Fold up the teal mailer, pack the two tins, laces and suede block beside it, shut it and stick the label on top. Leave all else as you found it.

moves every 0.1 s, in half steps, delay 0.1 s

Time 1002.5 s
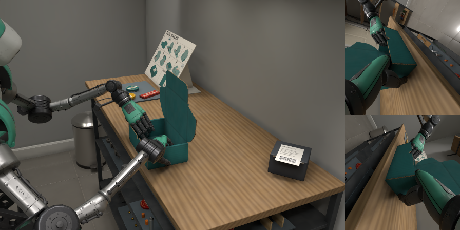C525 R493660508548579538465477591007t512534624i521555623m504557624r488559623l472563610e432641403 L471660558546587518462501593018t515460624i520419625m504436626r488435621l473409609e363642576

R501498502489498502500t499510497i500501501 Li501502500m500503499r500499500
R503496505476496504500t499509497r500497499 L502506499t501494498i501505500m500504499
R506496506466496503500t500508498i500501500m500500501l500498500 Lt501491496i500507499m500505498r499500500
R504498507463496506500t500507498i500501500 L503506501i500505500m500503499
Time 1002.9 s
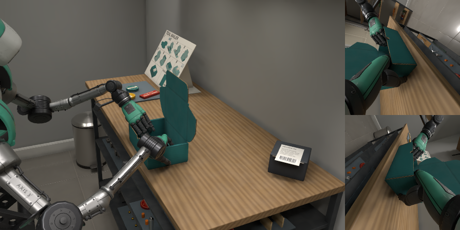C525 R494660508546583532464484592007t511535624i521556624m504557624r487558622l472561609e435638406 L471660558546587518462501592016t515459625i520419625m504437625r488435621l473409609e363642576

R508498523475496505500t500507498m500499500l501499500 L508504519i501505500m500503499
R514498546489498502500i500498500 L514504542t500493498
R517502561497498499500t504507499i500499500 L517504558i501503500
R518500565500498500500 L518504563
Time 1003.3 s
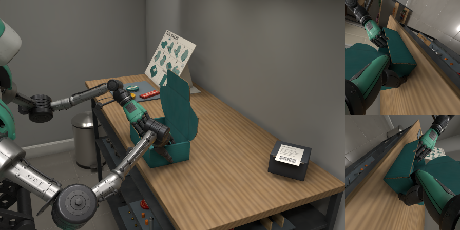C525 R496660512543588518462500592007t511535624i521557624m504557624r487557622l473560609e441634416 L472660562545587518462501593014t516459624i520421625m504438625r487435621l472409609e364641577

R518500565 L518504563500498500500
R518500565500498500500 L517504561i501502500
R518500565t500507498 L517504561502498499500
R518500565 L517504561i501501500
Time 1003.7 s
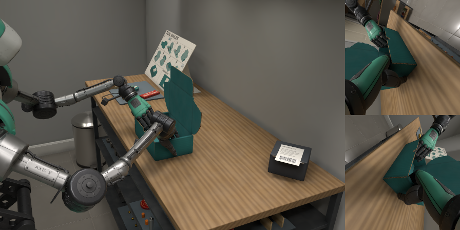C525 R500660525543588518461501592007t514535624i521557625m504557624r487557622l473559609e444631429 L476660574545587518461501592014t515459624i520422625m504438625r487435621l472410609e368638578

R518500565502498499500 L517504561
R516500564 L516504559500498500500
R510500544t500507498 L511504541
R505500521 L505504518
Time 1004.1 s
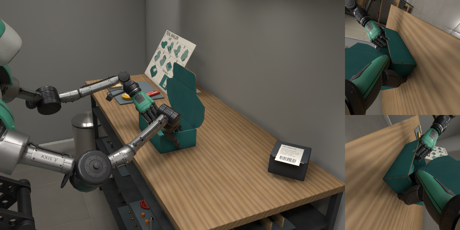C525 R504660538543588518460501592007t514535624i521557625m504557624r487557622l473559609e445626443 L479660587545587518460501592013t515458624i520423625m504438625r487435621l472410609e372633579

Rt499507498
hold
Rt499506498 L502504499t500495498
Rt500502499 Lt500498499m500501500
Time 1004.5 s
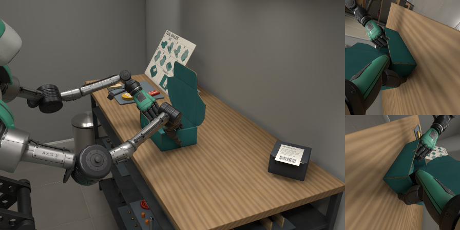C525 R504660540543588518460501592007t513535624i521557625m504557624r487557622l473559609e445625446 L480660589545587519460501592014t515459624i520423625m504438625r487435621l472410609e373632579

R498498501t501500500i500501500m500501500r500501500 L502502499t500501500i500499500m500499500
R498498501501498502500t500499500l500501500 Lt500501500i500498500r500499500l500499500
R500496500t500499500i500503500m500503500r500503500l500503500 L500498500t500501500i500497500m500498500r500497500l500498499
R500478500501502504500t500498500i500503500m500503500r500503500l500504500 L501480502498498501500t500502500i500496500m500497500r500496500l500497499
R501452497501504509500t500496499i500505500m500505500r500505500l500506500 L501454502493496504500t500505500i500494500m500495500r500495500l500496498
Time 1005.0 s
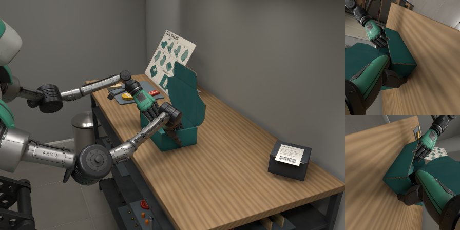C525 R504660540542589519459500591011t513533625i521558624m504559624r487558622l473561609e445625446 L480660589545587519460501592017t515461624i520421625m504436625r487433621l473410609e373632579

R502428489503510519500t501490500i500511501m500510501r500511500l500510500 L501426504483488511500t500516500i500490501m500491500r500492500l500494498
R504414481505518533500t501486500i500516501m500515501r500515500l499515500 L501412509473480518500t500523500i500486501m500487500r500491501l500492496
R505414472505530540500t501484500i500517501m500517501r500518500l500514500 L496412515468468521500t500520500m500488500r500490500
R503422464502540539500t501489500i500511500r500512500l500510500 L486422519468458524500i501495500r500493500
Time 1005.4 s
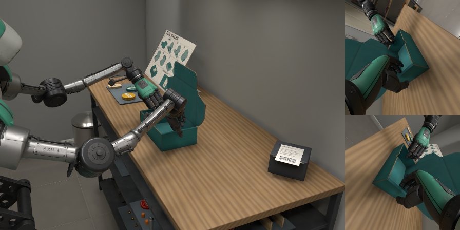C525 R505644538529594518469491595036t514521624i521572625m504572625r487572622l472575609e447619446 L480645590535593510450509586047t515478625i520408626m504424625r487424622l473405607e378625581

R498442458500552532500l500506500 L474440522476448521500t500505500i501501500m500497500r500497500
R495458453497562524500e510506447 L464456525483440518500i500503500l499495498
R491468451495566518500 L458468524490434517500i500504500l499496498
R492472452494564516500 L459470525492434517500i500504500l499498499
